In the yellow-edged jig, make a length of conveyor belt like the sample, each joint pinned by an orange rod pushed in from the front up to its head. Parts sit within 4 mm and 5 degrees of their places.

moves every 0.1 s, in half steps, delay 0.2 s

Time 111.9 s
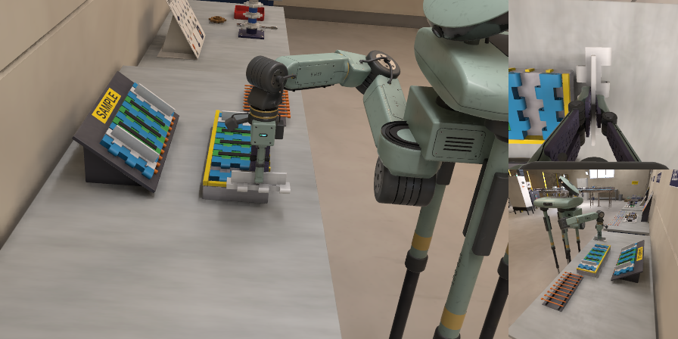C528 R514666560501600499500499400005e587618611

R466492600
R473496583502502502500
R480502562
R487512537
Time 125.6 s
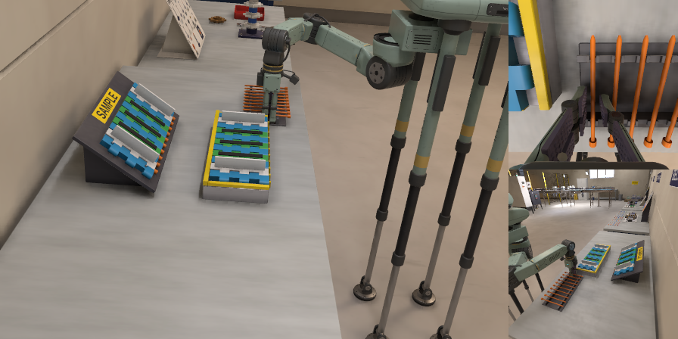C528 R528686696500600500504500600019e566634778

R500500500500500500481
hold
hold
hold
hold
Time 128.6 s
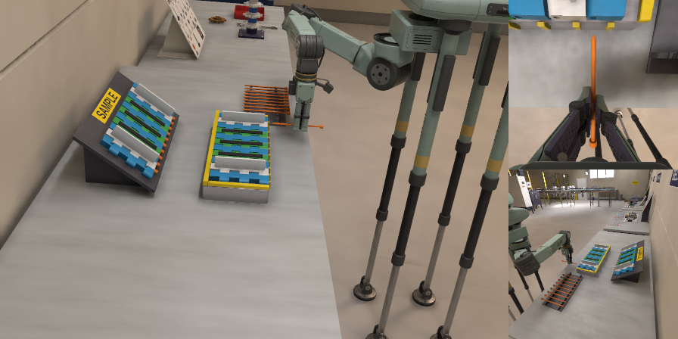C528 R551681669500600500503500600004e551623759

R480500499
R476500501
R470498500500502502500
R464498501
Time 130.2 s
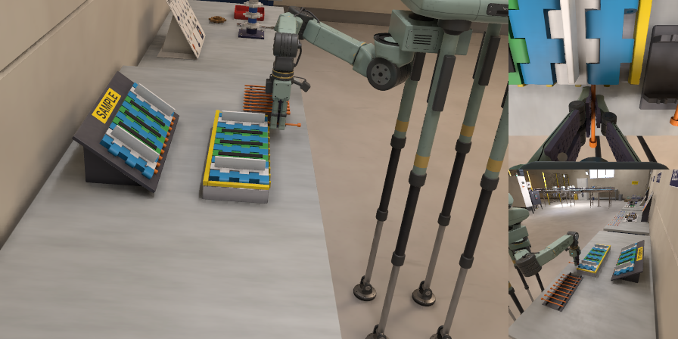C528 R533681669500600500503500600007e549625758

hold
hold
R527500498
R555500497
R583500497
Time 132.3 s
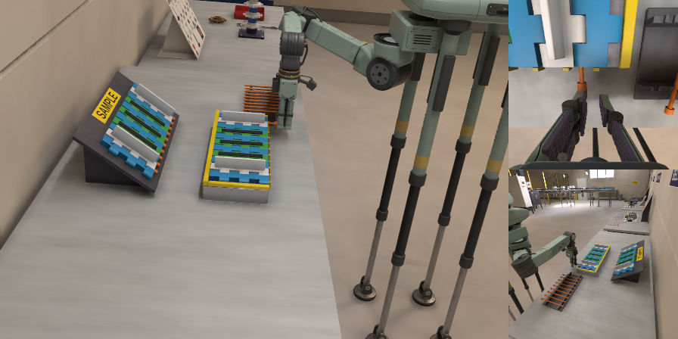C528 R537681673500600500503500600018e552625762

hold
hold
R502482498
R506464501
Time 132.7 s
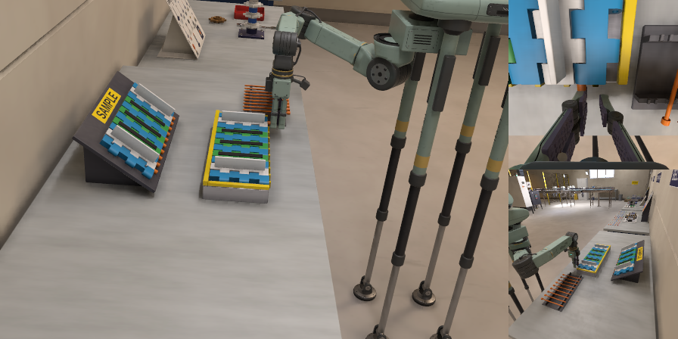C528 R533681673500600500503500600018e552626761

R507454509
R505456521
R496472542
R487492563
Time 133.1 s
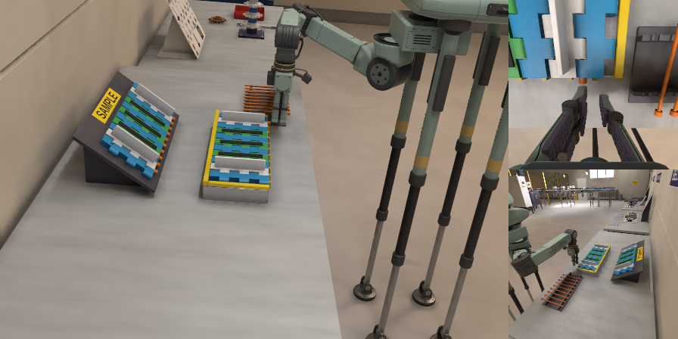C528 R534675674500600500503500600018e553623762

R480502590
R476506604
R477508594
R482512574
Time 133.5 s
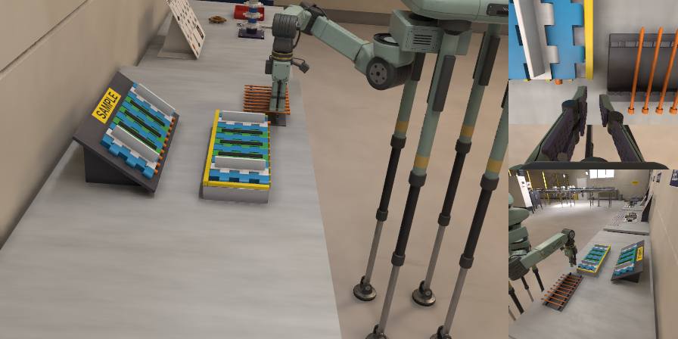C528 R532671687500600500503500600018e561624771

R490522545
R495530524
R497522508502498500500
hold
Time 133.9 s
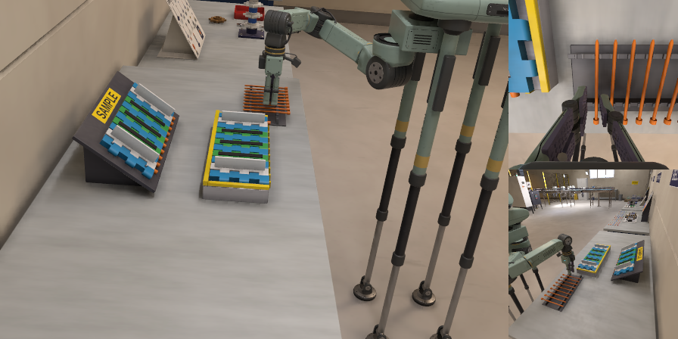C528 R528674703500600499504501600018e571630781

hold
hold
R502516500500502500500
R502534498
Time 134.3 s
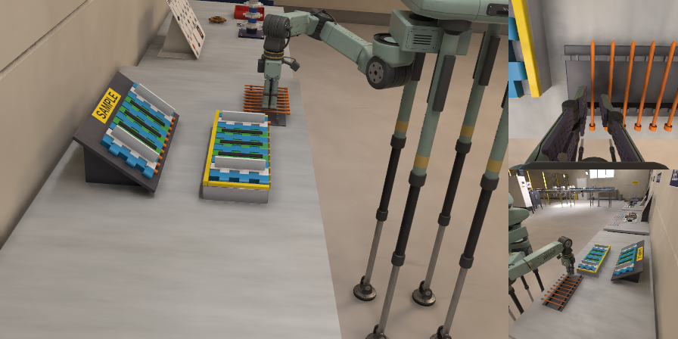C528 R528677704500600500503500600018e571631782

R500542498
R500538498
R500522500
hold
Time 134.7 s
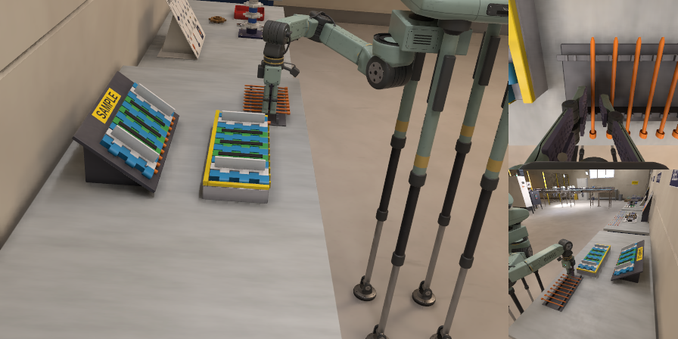C528 R528683704500600500504500600018e571634782

hold
hold
R500500500500500500482
hold
hold
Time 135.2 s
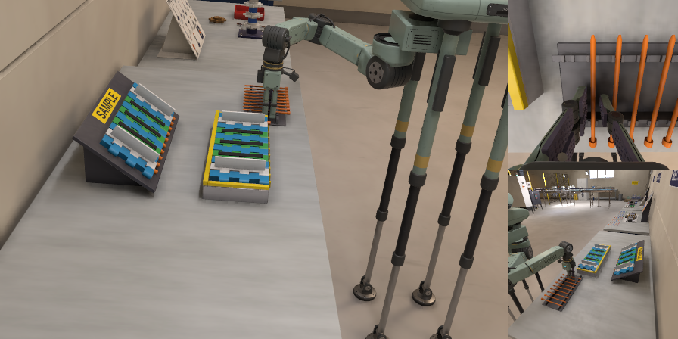C528 R528686703500600500503500600018e571635782

hold
hold
hold
hold
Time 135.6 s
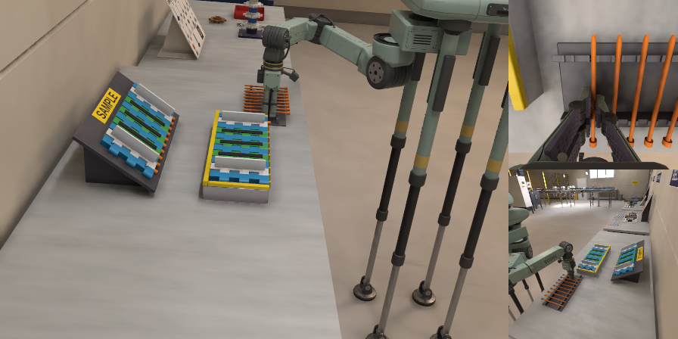C528 R528686703500600500503500600005e571635782

hold
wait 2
R500484500
R500466500
R500448500
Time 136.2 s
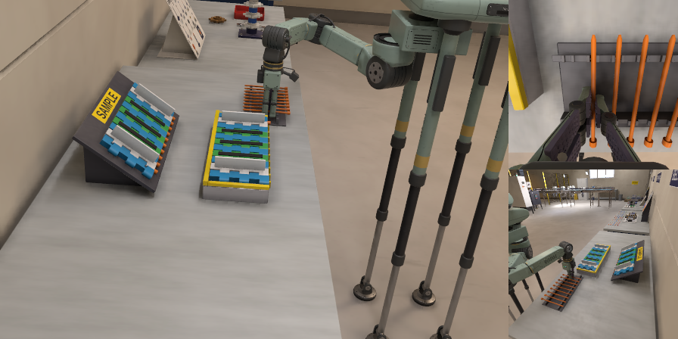C528 R528686703500600500503500600004e571635782

R502442498
R514454488
R528474475
R546490460
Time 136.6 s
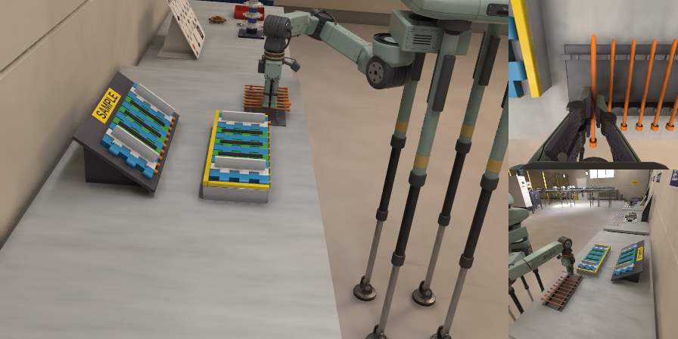C528 R528676703499600500503500600004e571631781

R560500448
R572506429
R574508415e458470456
R560510401e442464436
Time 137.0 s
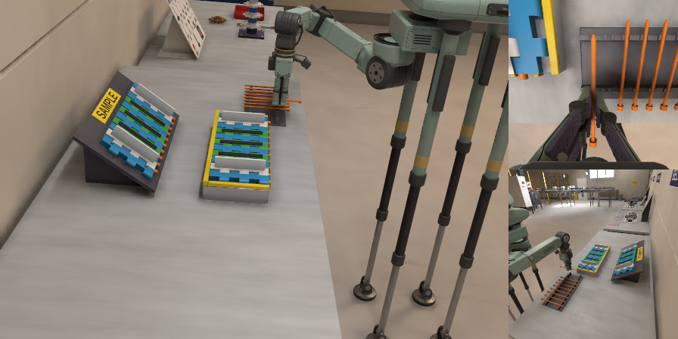C528 R537673695499600501503499600004e569626779

R541510391
R518508397
R504506408
R499510431
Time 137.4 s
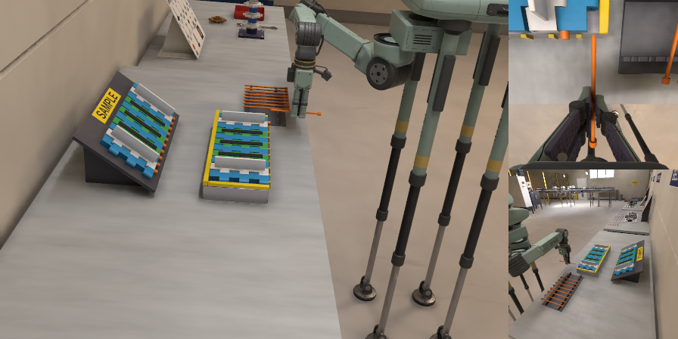C528 R550675675499600501503499600004e557619765

R498518453
R497526477
R497530492498498500500
R500518500
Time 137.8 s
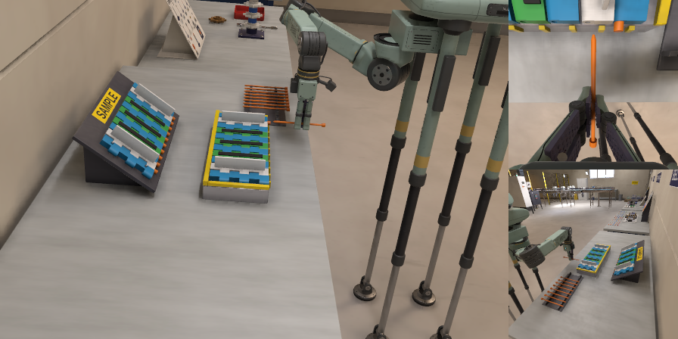C528 R551677660500600501503499600004e547617750

R500506502
hold
hold
R492500501
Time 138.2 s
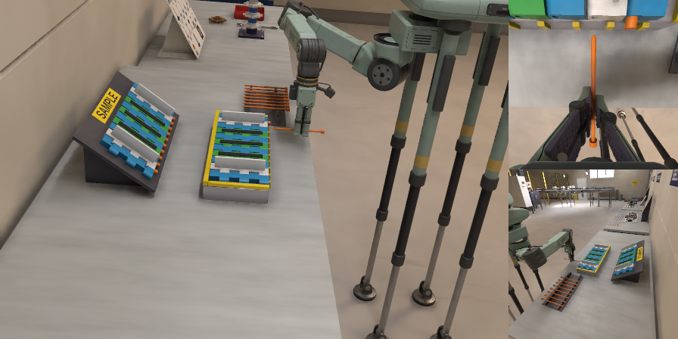C528 R550681659500600500503500600004e546619749

R484500502500502500500
R478500501
R476500501
R470500500
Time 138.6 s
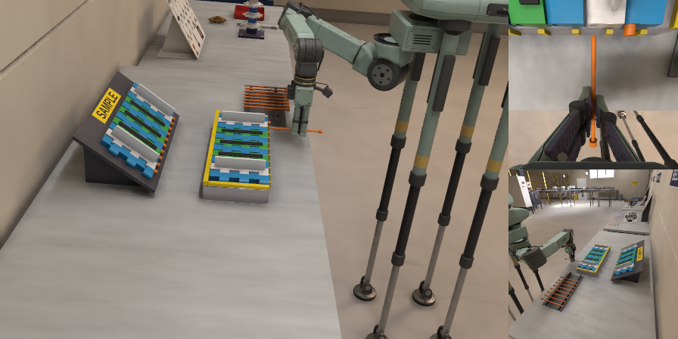C528 R548681659500600500503500600004e546619750

R464500499
R460500499
R456500500
R457500502
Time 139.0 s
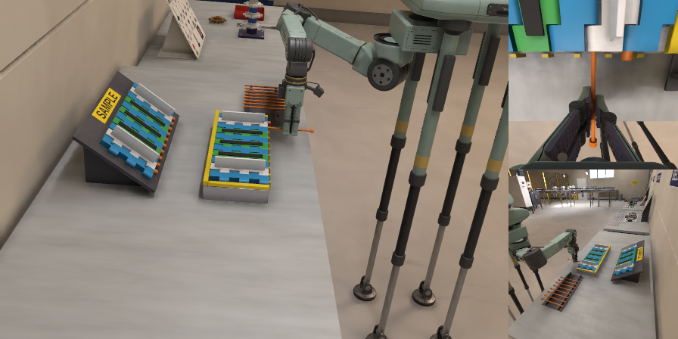C528 R541681659500600500503500600004e546620750

R464500501
R480500501
hold
hold
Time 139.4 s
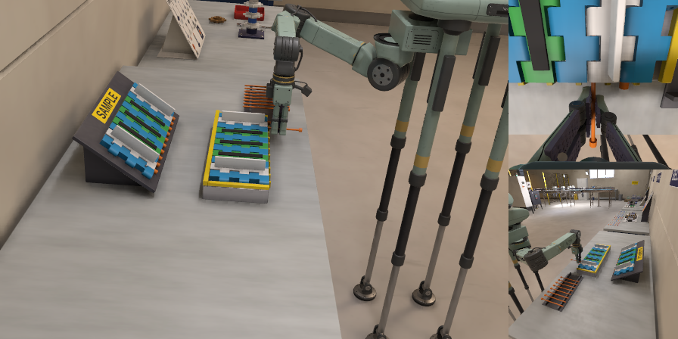C528 R533681659500600500503500600004e545622749

hold
R500500500500500500512
hold
hold
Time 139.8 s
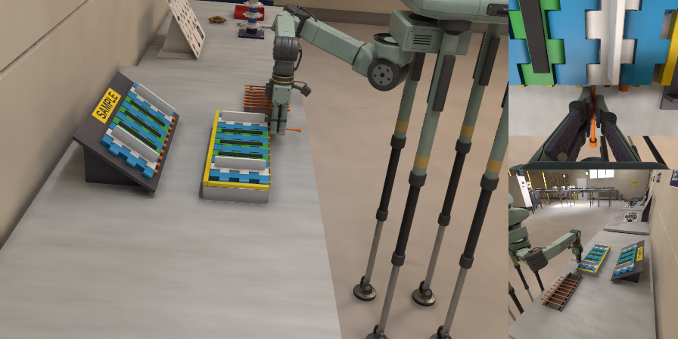C528 R533681660500600500503500600004e545622749

hold
hold
hold
hold
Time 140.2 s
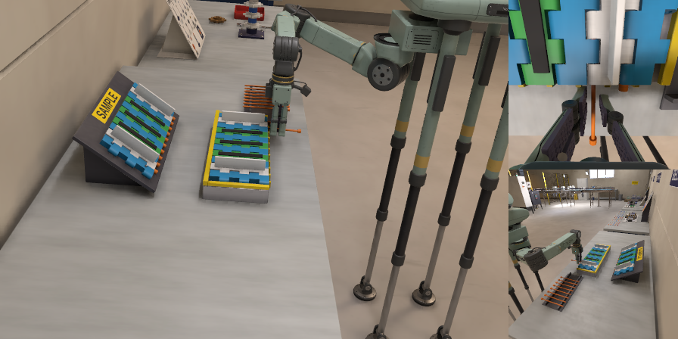C528 R533681660500600500503500600018e545622749

hold
R526500500
R555500497
R583500497
R597500497
R589500498
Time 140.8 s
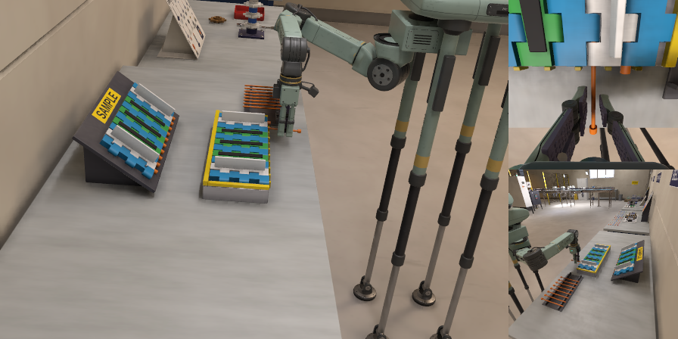C528 R540681659500600500503500600018e546621749

R569500499
R540500501
R519500507
R500500514
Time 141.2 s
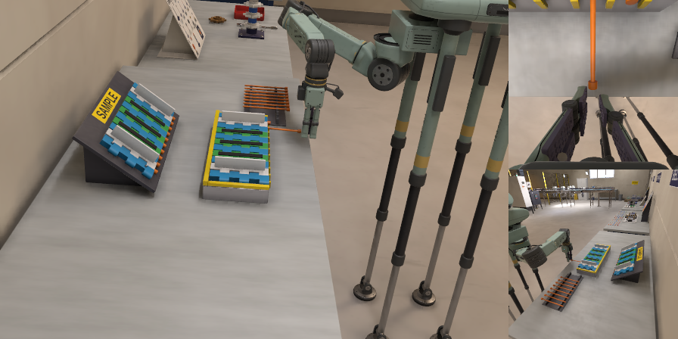C528 R558681659499600500503500600018e546618749

R487500522
R463500517
R442500508
R427502502
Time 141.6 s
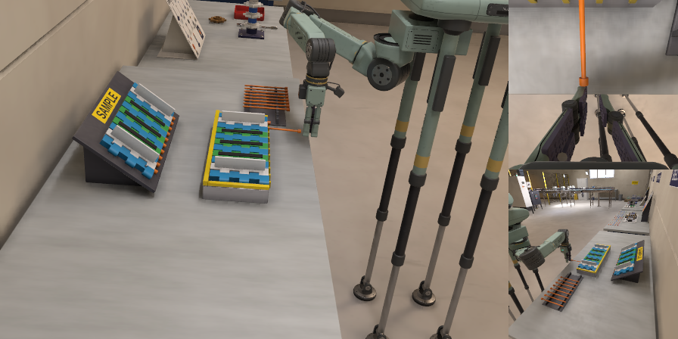C528 R557681662500600500503500600018e548619752

R423502502
R429500503
R439498502
R456500500
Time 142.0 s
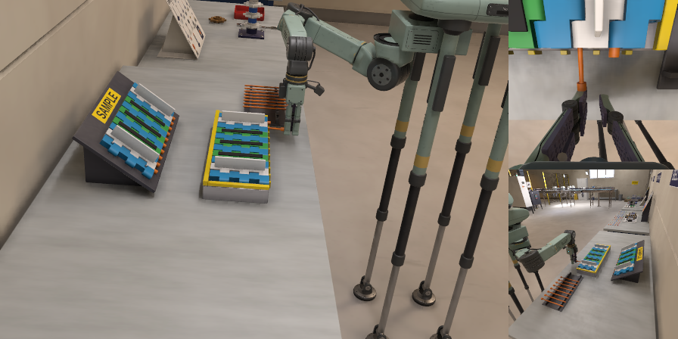C528 R541681663501600500503500600018e548622753

R474500500
R488500500
hold
hold
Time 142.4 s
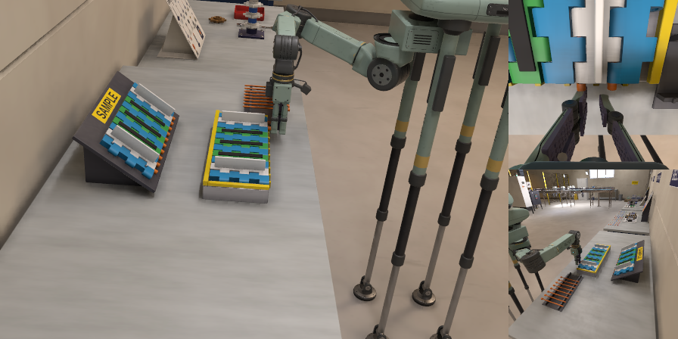C528 R533681663500600500503500600018e547623753

R502486500
R506470501
R508456503
R507456509
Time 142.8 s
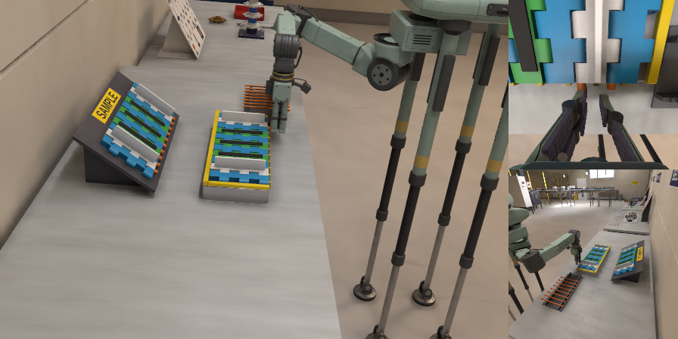C528 R533679663500600500503500600018e547622753

R502470529e521484523
R498486548
R492496572
R486500589
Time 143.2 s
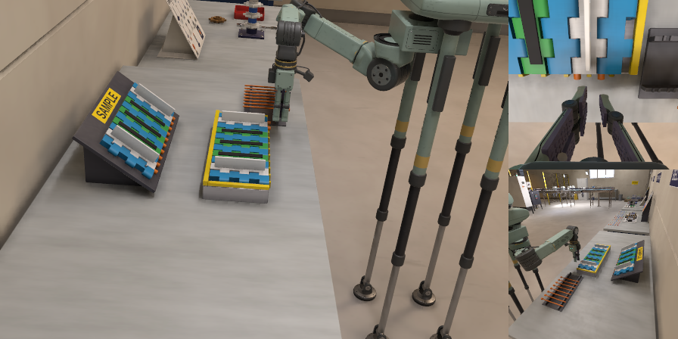C528 R534672667500600500503500600018e550618755

R484504607
R485504613
R485502611
R485502597
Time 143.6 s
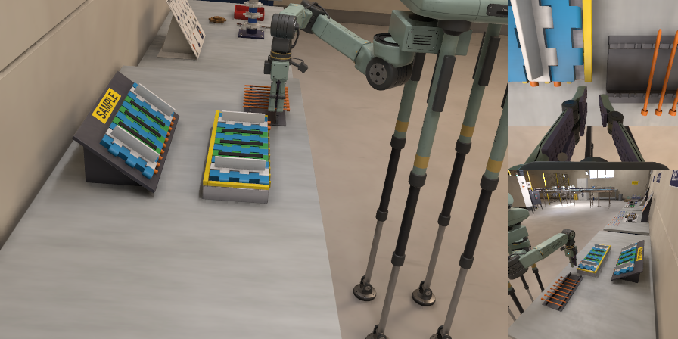C528 R531672688500600499503501600018e560622770

R487508581
R492514561
R495522536
R498528516
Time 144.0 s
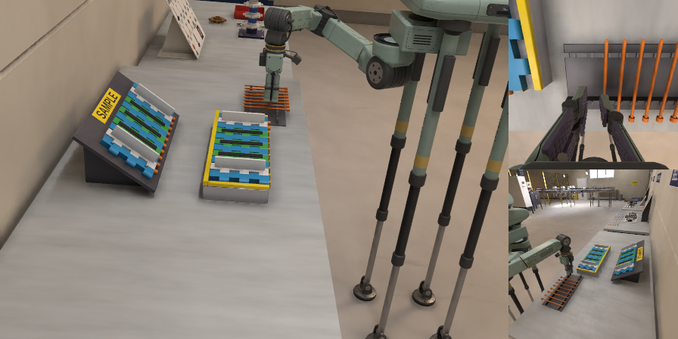C528 R529673707500600499503501600018e574628783

R499520504
R500506502
R500500500
hold
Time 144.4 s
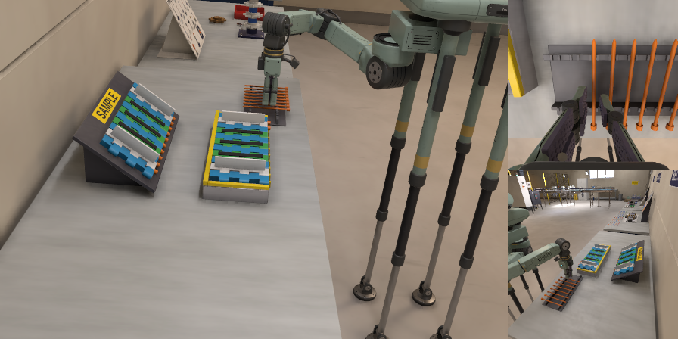C528 R528677711500600500503500600018e577631785

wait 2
R500516500
R500534502
R500542502
R500536500
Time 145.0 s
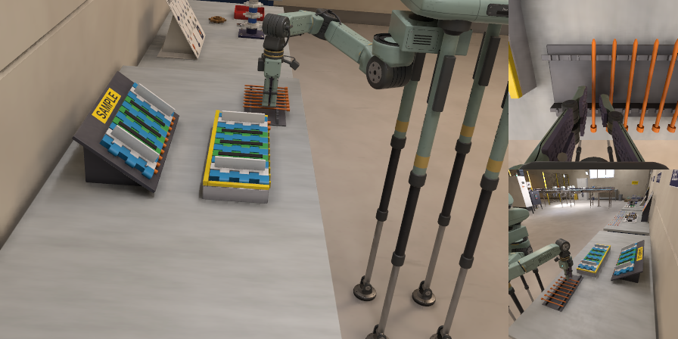C528 R528679711500600500503500600018e577632785

R500522500
hold
hold
hold
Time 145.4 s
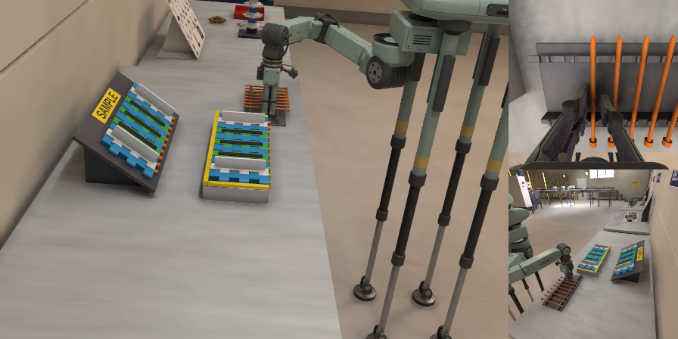C528 R528686711500600500503500600018e577635786

R500500500500500500482
hold
hold
hold
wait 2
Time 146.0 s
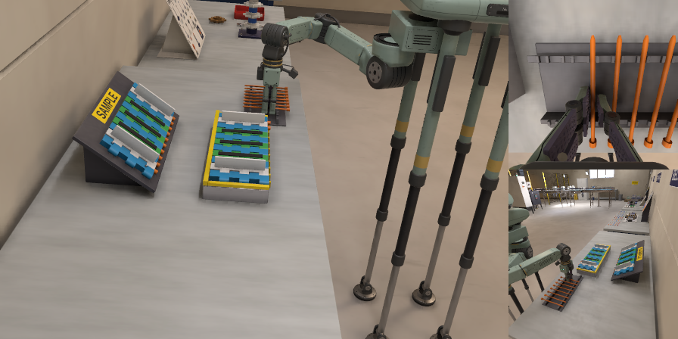C528 R528686711500600500503500600007e577636786

hold
hold
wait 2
R500484500
R500466500
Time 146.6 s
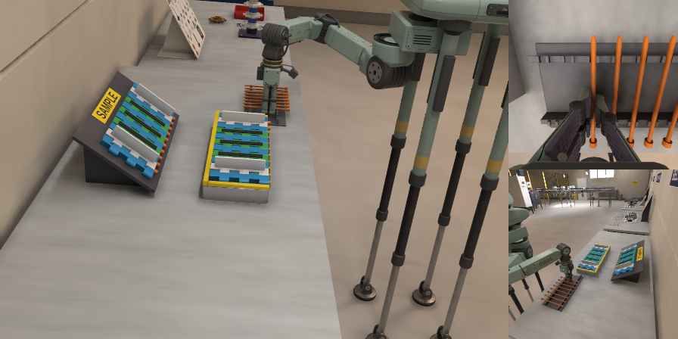C528 R528686711500600500503500600004e577636786

R500448498
R503442496
R512452485
R524472471
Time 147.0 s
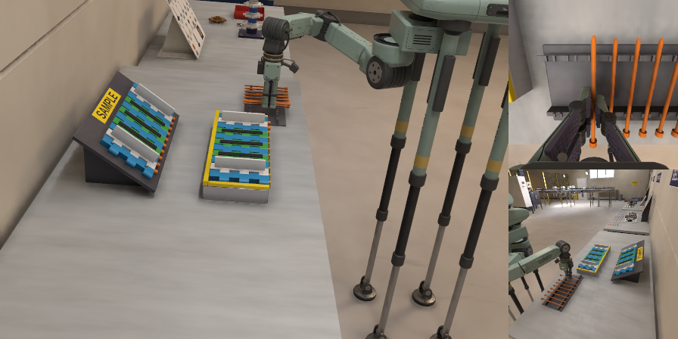C528 R528679711500600500503500600004e577632785

R539490453
R551500436e477476479
R566506418
R567508404
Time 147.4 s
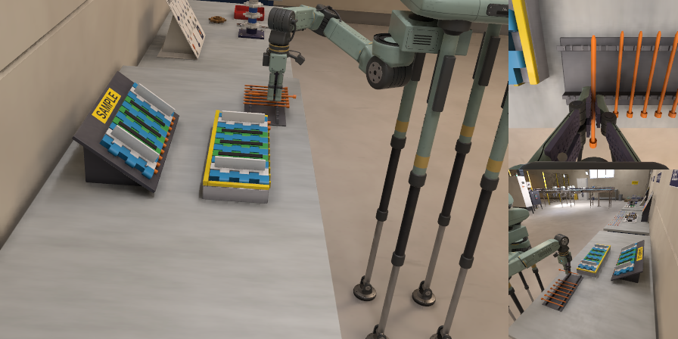C528 R533672705500600500504500600004e575627783

R559508393
R548506385
R528506381
R513506377498498500500
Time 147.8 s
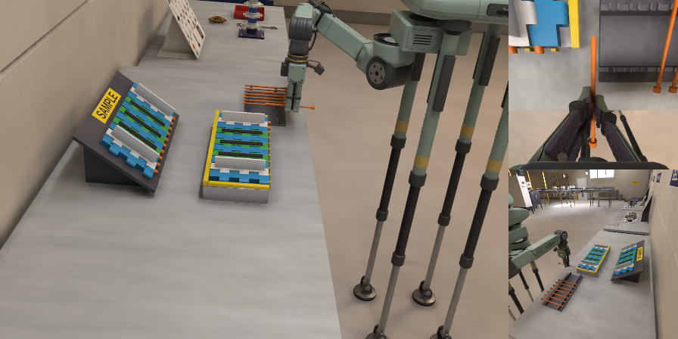C528 R546674685499600501503499600004e564621773

R503506389
R499506405e442516407
R497510429e455530433
R496518453
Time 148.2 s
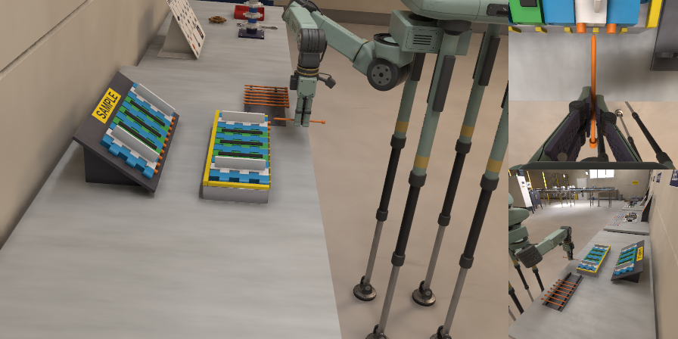C528 R550675660500600501502499600004e548615750

R497526477
R499530492
R500520500
hold
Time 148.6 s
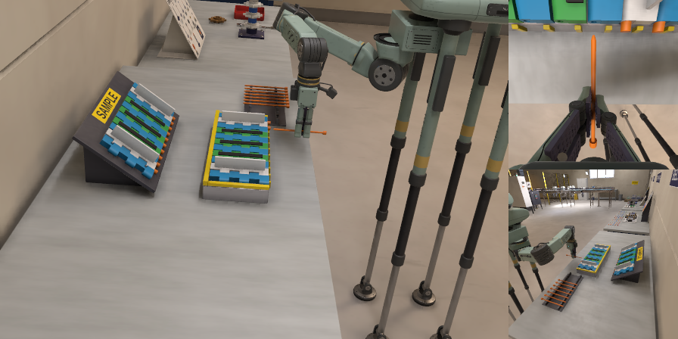C528 R550679649500600501502499600004e542619739

hold
hold
R490500501
R482500502
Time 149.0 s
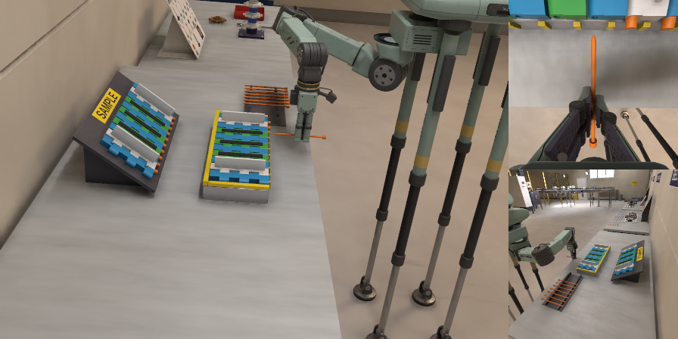C528 R550681649500600500502500600004e541620739

R477500503500502498500
R475500503
R470500500
R464500499500500502500
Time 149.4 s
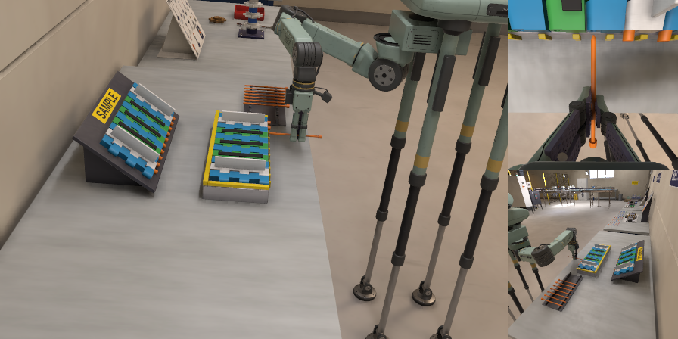C528 R546681650501600500503500600004e541621740

R460500501
R455500502
R459500503
R467500502
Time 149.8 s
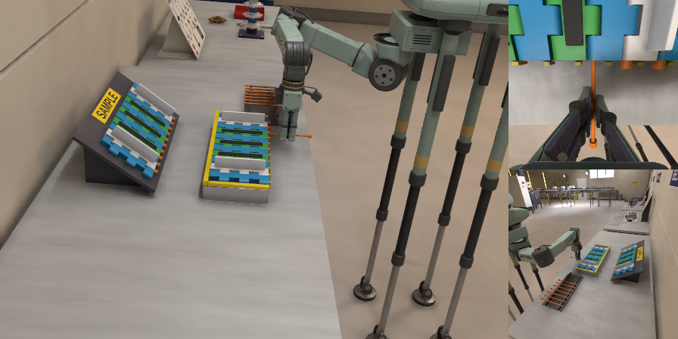C528 R538681650500600500503500600004e541622740

R480500499
hold
hold
hold
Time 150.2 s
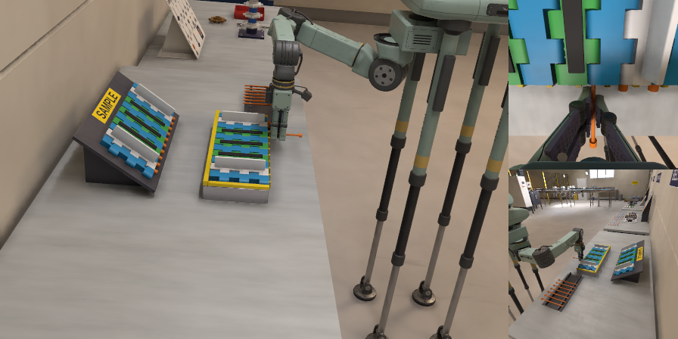C528 R532681650500600500503500600004e541623740

R500498500500500500512
hold
R500500500
hold
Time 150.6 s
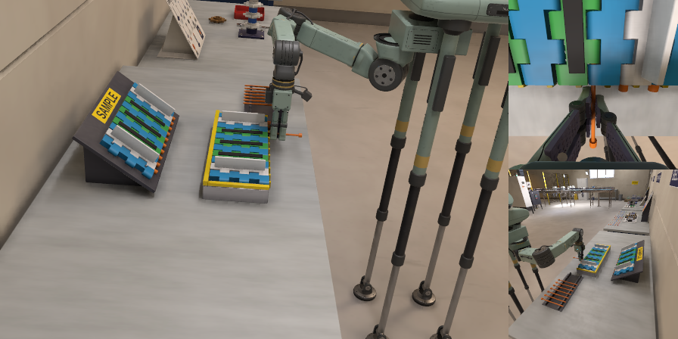C528 R532681650500600500503500600006e541623740

hold
hold
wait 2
R526500500
R557500498
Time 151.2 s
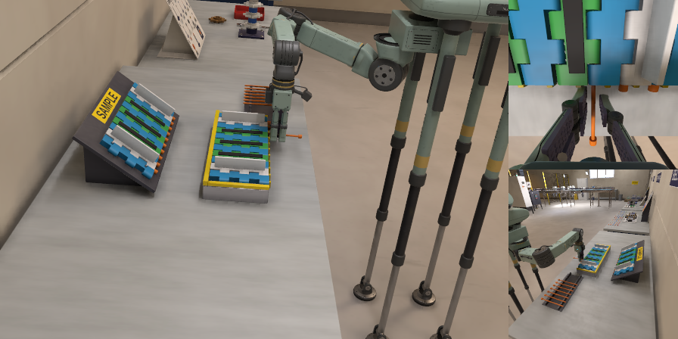C528 R532681650500600500503500600018e541623740

R583500497
R597500497
R589500498
R569500499
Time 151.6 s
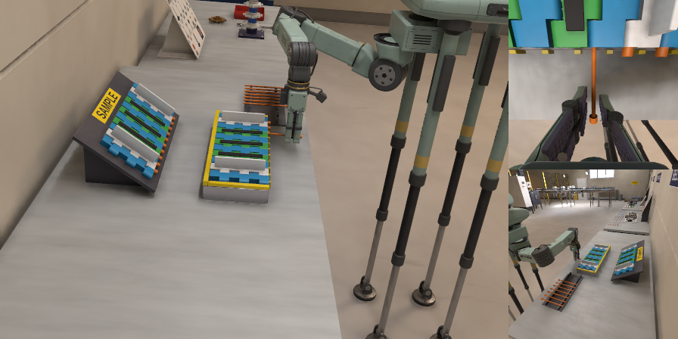C528 R546681649500600500503500600018e541621740

R542500502
R519500507
R502500514
R487500522
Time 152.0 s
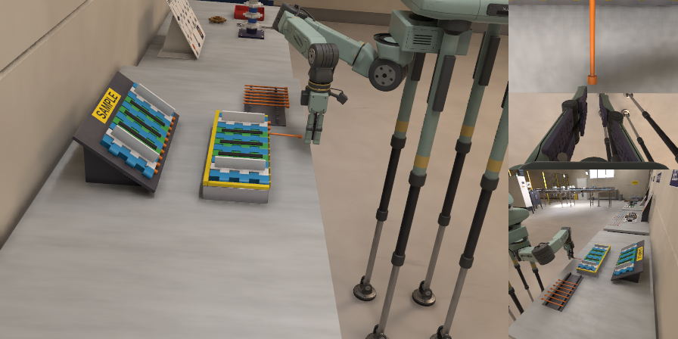C528 R558681650499600500503500600018e541619738

R463500517
R442500508
R427500502
R423500502
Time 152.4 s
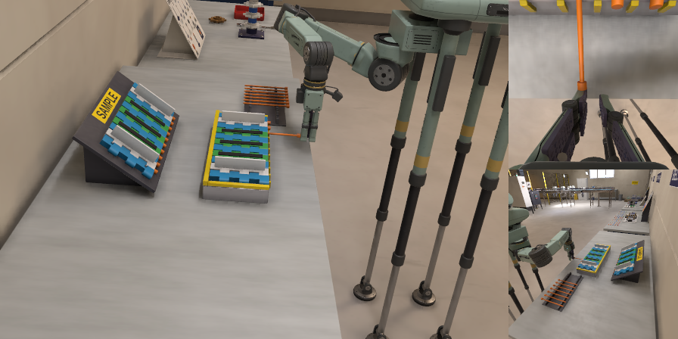C528 R553681653500600500503500600018e543620742

R427500502
R437500502
R456500500
R474500500
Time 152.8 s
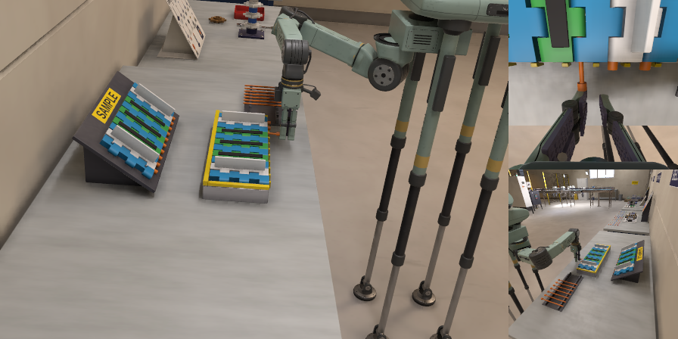C528 R538681654501600500503500600018e542623744

R488500500
hold
hold
R502484500
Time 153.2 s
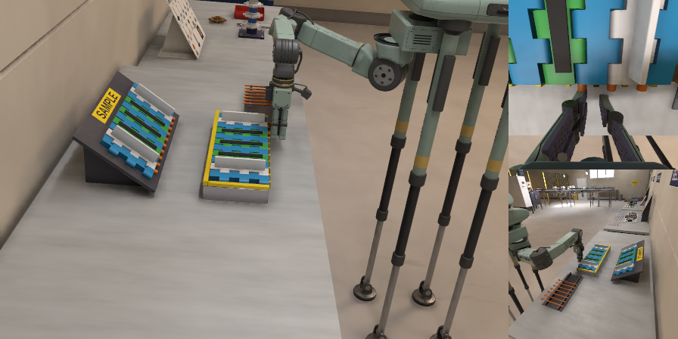C528 R533681654500600500503500600018e542624743

R506468501
R509458505
R508456513
R504470533
